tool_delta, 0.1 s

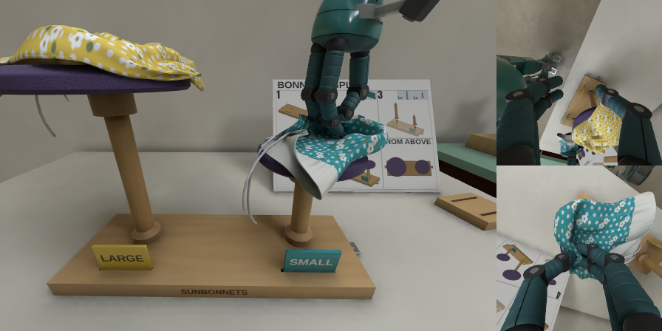R 114 54 270, -1 100 0, -87 -1 -50, 0, tips 0 -11 145, 12 2 147, -12 1 145. L -327 -97 105, -1 100 -1, -36 0 93, 48, tips 0 33 146, 12 -32 146, -12 -32 147. Base. Head 0 23. Camera 263, 0 40 92, 100 0 0

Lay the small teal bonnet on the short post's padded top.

R500500500500500500505t500493498i500515499m500515500 Lt500500500i500500500m500499500 B500500500
